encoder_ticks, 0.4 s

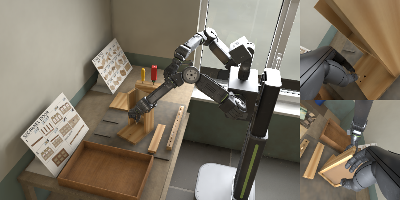R joints 126 27 -103 103 109 -43 6, 479 52 1141, 18 7 -98, 35 93 13, 22, tips 12 22 105, 20 57 105, 5 56 105, -9 33 55, -18 32 50. L joints 125 -7 145 81 -98 -55 -99, 621 279 981, -1 1 -100, -83 55 1, 0, tips 13 -32 104, 14 -48 106, 5 -38 55, -8 -35 48, -18 -34 44. Torso joints 681. Base. Camera 176 1598 2134, 21 -78 -58, -96 -27 2
3482,2353,873,3221,3292,1554,2113,22,12,22,105,20,57,105,5,56,105,-9,33,55,-18,32,50,3470,1973,3702,2965,933,1424,925,0,13,-32,104,14,-48,106,5,-38,55,-8,-35,48,-18,-34,44,681,0,0,2048

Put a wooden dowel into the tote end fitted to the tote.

3482,2353,874,3222,3292,1553,2113,22,12,23,104,20,57,105,5,56,105,-9,33,55,-18,32,50,3312,2013,3716,2792,970,1452,938,0,15,-40,101,15,-39,103,5,-38,54,-9,-35,48,-18,-34,44,681,0,0,2048
